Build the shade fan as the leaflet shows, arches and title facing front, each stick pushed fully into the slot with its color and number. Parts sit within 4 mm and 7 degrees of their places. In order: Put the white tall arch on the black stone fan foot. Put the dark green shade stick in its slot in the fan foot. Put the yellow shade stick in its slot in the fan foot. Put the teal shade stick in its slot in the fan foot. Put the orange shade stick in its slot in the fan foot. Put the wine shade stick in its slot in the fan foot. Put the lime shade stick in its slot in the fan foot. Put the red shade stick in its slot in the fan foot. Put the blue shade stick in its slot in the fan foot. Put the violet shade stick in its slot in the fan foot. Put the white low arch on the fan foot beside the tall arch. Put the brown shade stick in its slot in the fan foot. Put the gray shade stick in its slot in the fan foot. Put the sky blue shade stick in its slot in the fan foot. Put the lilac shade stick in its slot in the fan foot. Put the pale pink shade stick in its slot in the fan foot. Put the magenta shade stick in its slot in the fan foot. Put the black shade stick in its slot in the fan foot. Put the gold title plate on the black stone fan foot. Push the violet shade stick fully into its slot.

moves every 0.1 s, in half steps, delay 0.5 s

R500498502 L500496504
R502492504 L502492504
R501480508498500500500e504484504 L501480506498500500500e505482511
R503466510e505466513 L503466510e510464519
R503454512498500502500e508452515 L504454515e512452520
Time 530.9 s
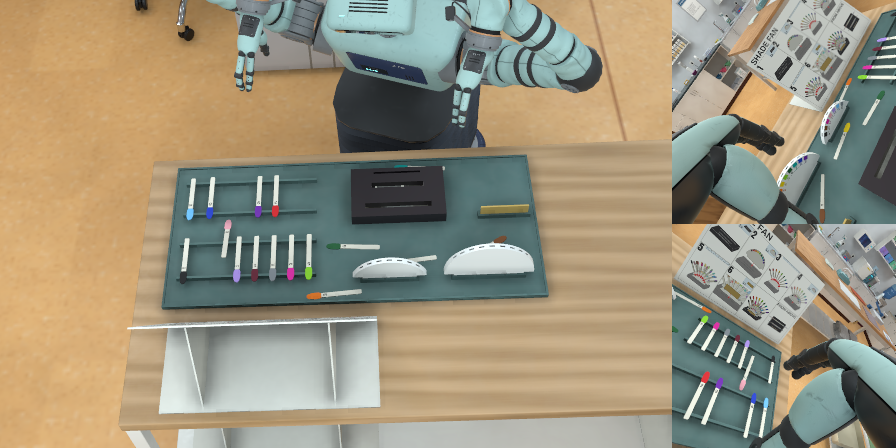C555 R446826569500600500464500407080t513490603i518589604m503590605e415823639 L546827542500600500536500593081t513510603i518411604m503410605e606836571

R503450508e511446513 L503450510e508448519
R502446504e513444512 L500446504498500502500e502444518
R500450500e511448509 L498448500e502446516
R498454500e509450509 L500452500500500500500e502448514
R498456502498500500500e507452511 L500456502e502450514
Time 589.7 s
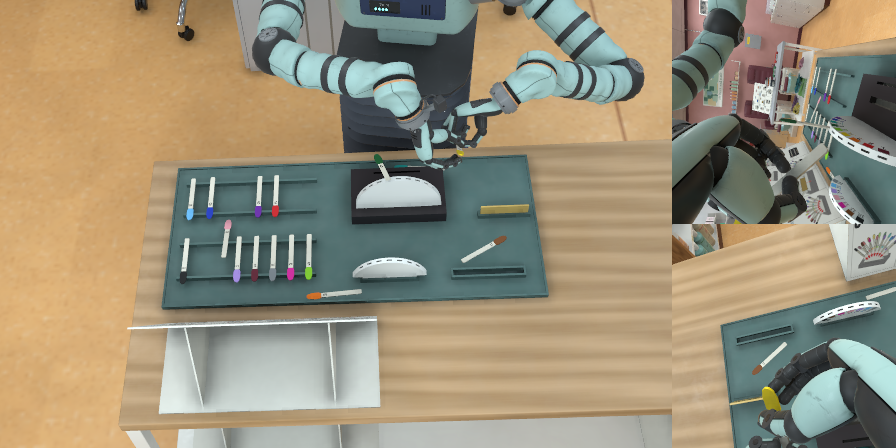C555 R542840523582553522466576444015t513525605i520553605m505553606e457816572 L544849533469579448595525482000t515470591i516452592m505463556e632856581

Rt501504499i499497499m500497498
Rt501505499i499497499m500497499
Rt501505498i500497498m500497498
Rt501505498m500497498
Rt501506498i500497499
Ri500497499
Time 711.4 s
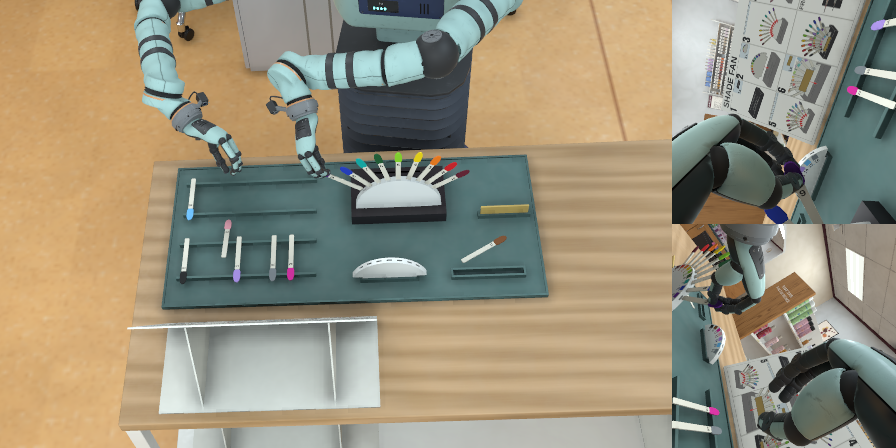C555 R431856532528583452570448451018t513524604i520555605m505555605e390834635 L477864534545586476511521597000t514463602i519451603m503454602e534817566

L508500501
L508500501
L508502503
L510502503
hold
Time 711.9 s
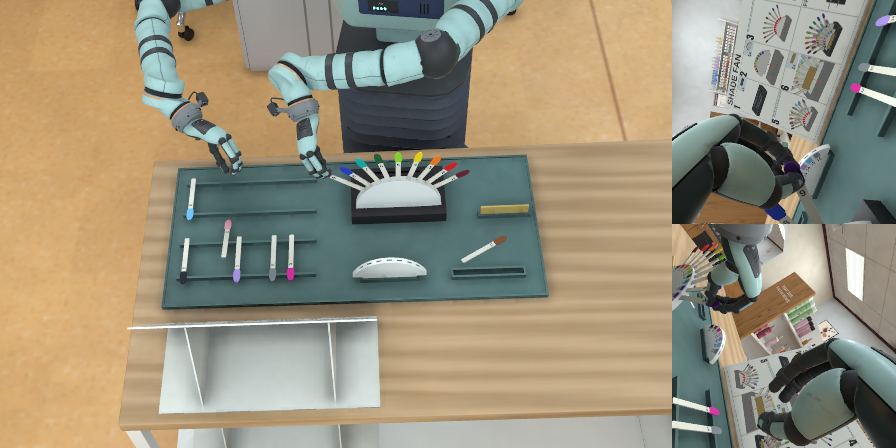C555 R431856532528583452570448451018t513524604i520555605m505555605e390834635 L478865535545586475511523597000t514463602i519451603m503454602e535817566

hold
hold
L508500503
L512504501
L514506502
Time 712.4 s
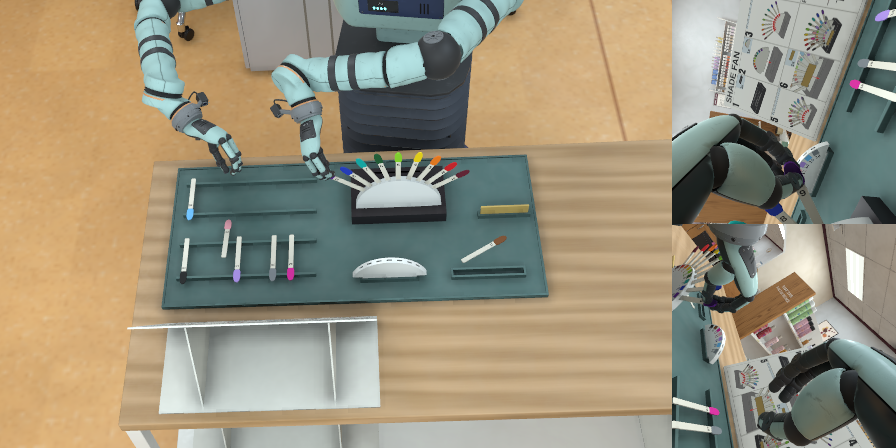C555 R431856532528583452570448451018t513524604i520555605m505555605e390834635 L479866534545586475511523597000t514463602i519451603m503454602e536817565

L516506502
L516506502
L512504501
L508502503
L508500503
hold
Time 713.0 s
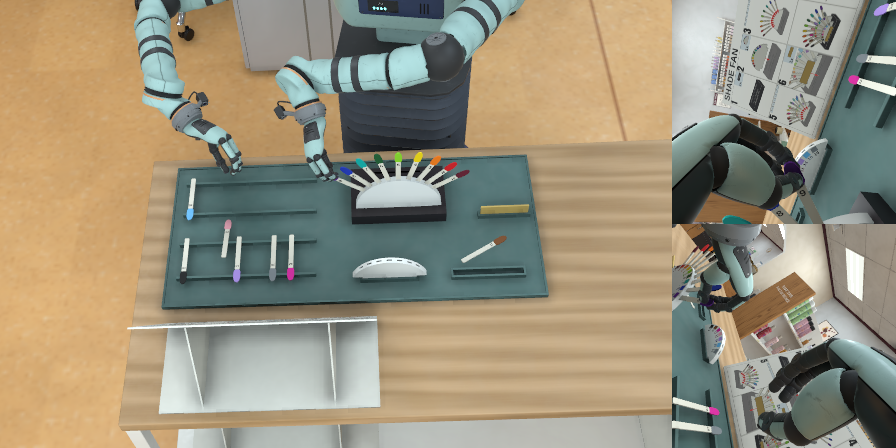C555 R431856532528583452570448451018t513524604i520555605m505555605e390834635 L482868534545586475511523597000t514463602i519451603m503454602e538818564

hold
hold
R525500491506506497500t500496500i500504500m500504500 Lt500497499i500502499m500501499
R547502477513510491500 L504496502t500501500i500501500m500501500
R569496464520514486500 L500486504i500499500m500499500
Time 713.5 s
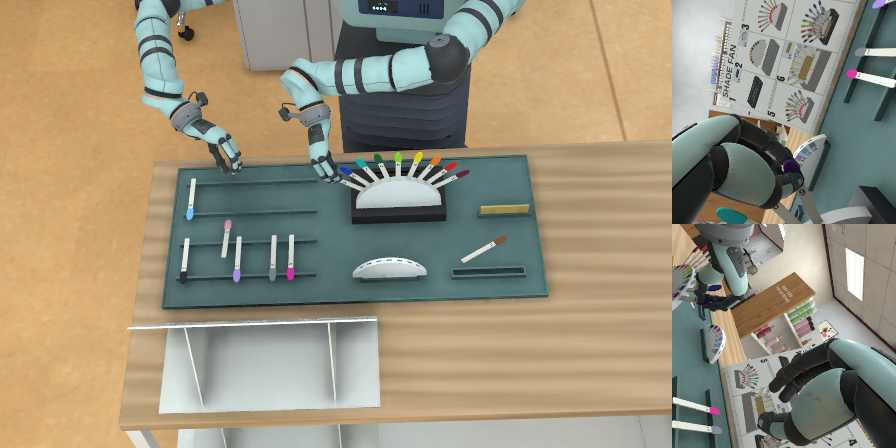C555 R430856532528583452569448451018t513524604i520555605m505555605e390834635 L483869534545586475511523597000t515462602i519451603m503454602e539818563

R590488456526518483500 L493474507t500502500i500498500m500498500
R603482450528520481500 L489468511500502502500t500502500i500497500m500497500
R607480446530522481500 L490464515502502504500i500498500
R609482446531522479500e547452407 L512458521505504509500t499506501i500498501m500498501
R611486445531524479500e557458408 L537454525509506513500t499507501m501497502
R611496443531524479500e569472407 L571462528512508516500t499508501i501499501m502497502e583446465
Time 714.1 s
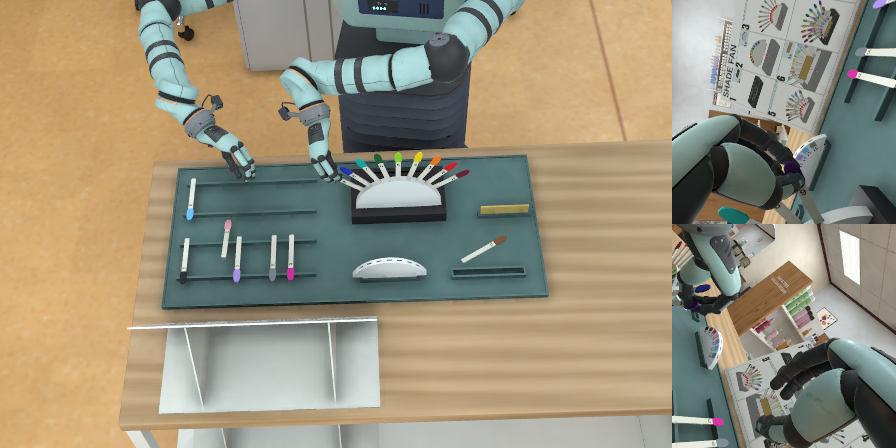C555 R445857524532587462559450436026t512520604i520559605m505559605e393830624 L482866535545586475511523597000t515464603i519450604m503453602e538816564

R611506445531522479500 L597474530514508518500t499506501m502497502
R609520446533524480500 L601482528514506518500
R603536448533524480500 L590486525513506514500m501498501
R592554452531524479500 L566488520511504509500
R581568459528524481500 L545488515509502507500m500499500e557508491
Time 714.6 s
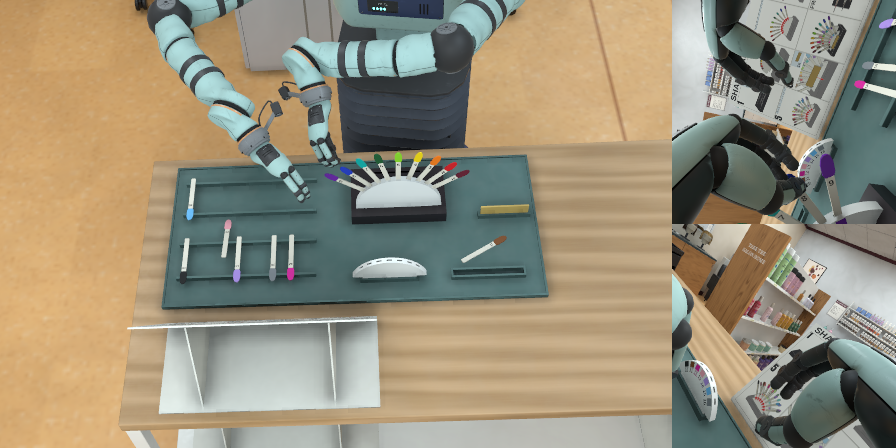C555 R475854509544588481534464413026t512520604i520559605m505559605e407819598 L488857541535591478514518597010t514471603i519447605m504449604e549805560

R558572471526520483500 L523492509
R536570482520516486500
R517556492511512491500
R504538500507506495500 L500496504
R502520504502502498500
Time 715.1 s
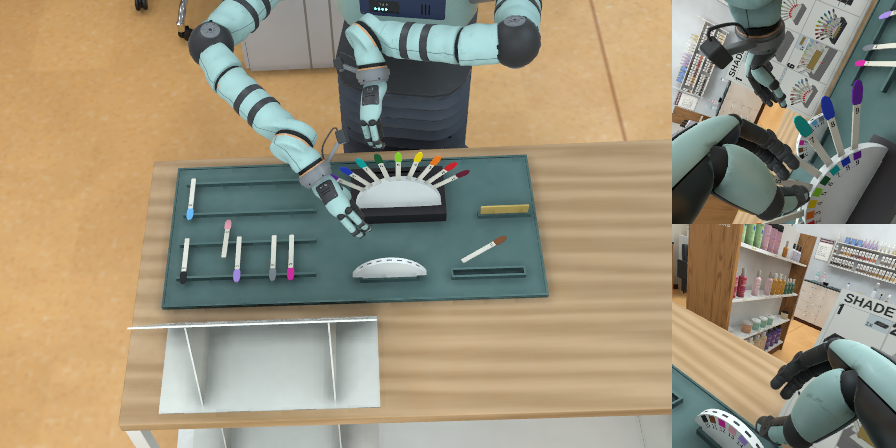C555 R502867495558581497509489401026t512520604i520559605m505559605e431824579 L509853546521597485518511598015t513474604i520447605m506446605e574800554

hold
hold
hold
hold
hold
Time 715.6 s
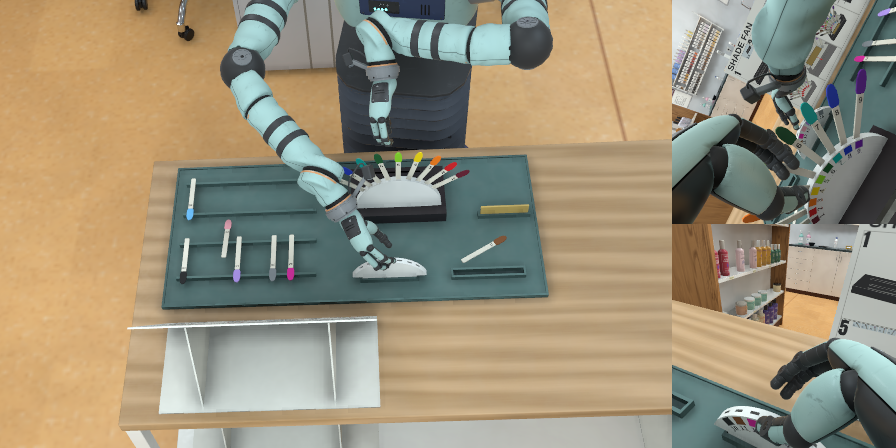C555 R507880493564577501501500400026t512520604i520559605m505559605e439833577 L510853547522597486517510598015t513475604i520447605m505446605e575800554

L500498502
hold
L500498502
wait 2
R500508502
R500520502
R500524502498502502500
R498522504
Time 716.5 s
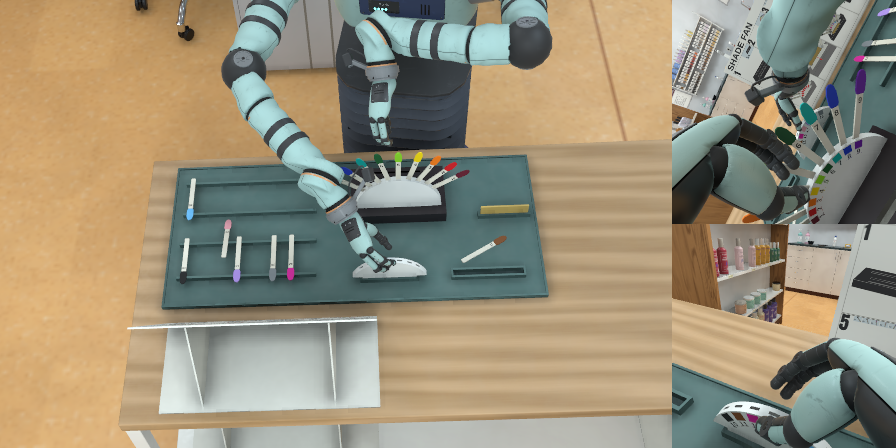C555 R507880493564577500500500400026t512520604i520559605m505559605e439833577 L509853547522597486517510598015t513475604i520447605m505446605e574801554

R500518504
R502514504
R502506504
hold
hold
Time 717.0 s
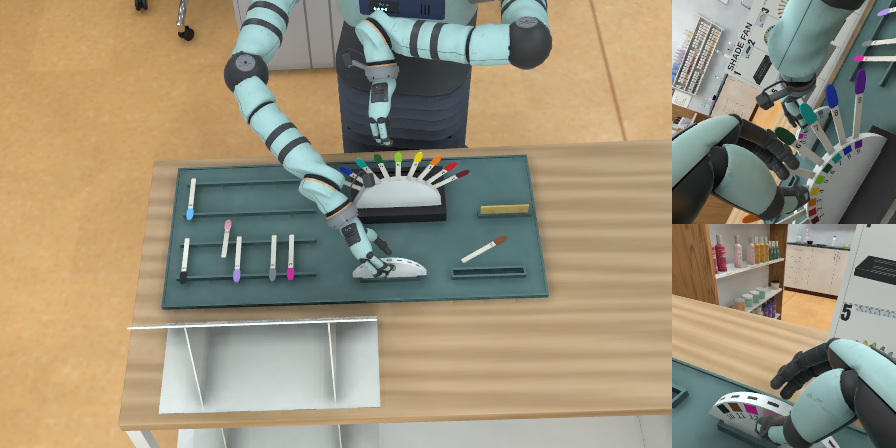C555 R507886492564577499500499400026t512520604i520559605m505559605e440836577 L509853547522597486517510598015t513475604i520447605m505446605e574801554

hold
hold
hold
R502494504
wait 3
Rt501509501i498495500m498494501
hold
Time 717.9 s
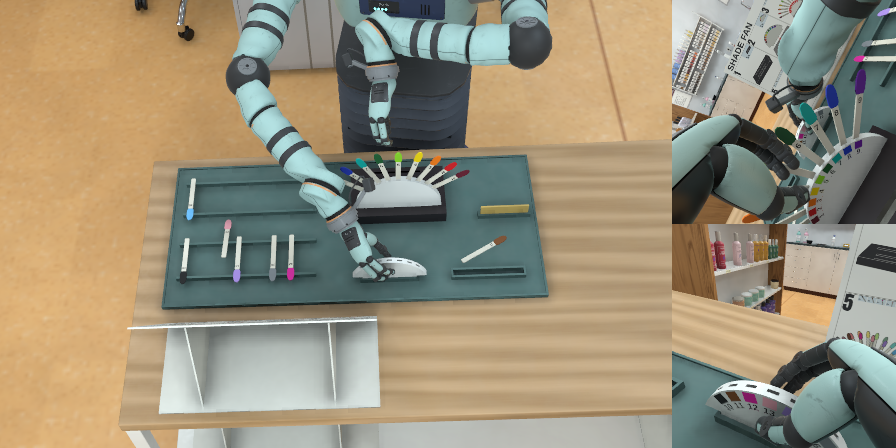C555 R507888492564577499500499400026t512520604i520559605m505559605e440837577 L509853547522597486517510598015t513475604i520447605m505446605e574801554

Rt501510500i499494500m498494501
Rt501508499i500494500m499493500
Ri500494500m500493499
Rt500505500i499494500m500492499
Rt500508498i499494499m501492498
Rt500513497m501491498
R502498504t500515496i499494500m501491497
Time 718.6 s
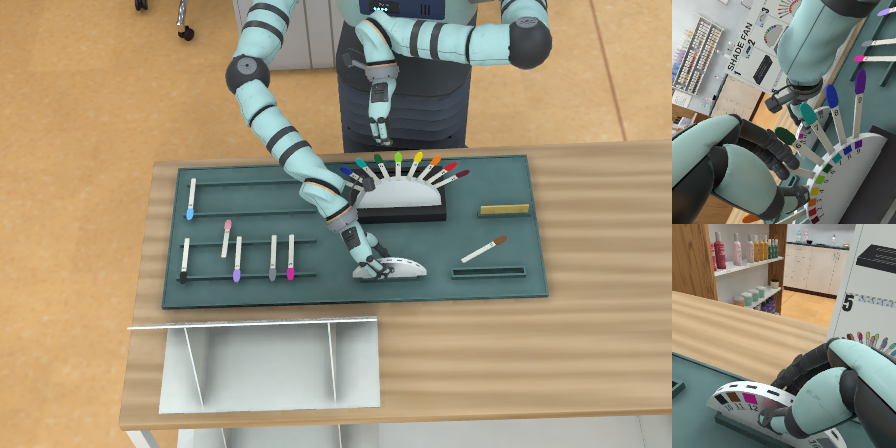C555 R507888492564577499500499400012t514529605i518553605m503553606e440837577 L509853547522597486517510598015t513475604i520447605m505446605e574801554

Rt499516495
Rt499515495
Rt498514495i500494498
R502496504 L502494502500502500500
R502488504 L502486502500510500500
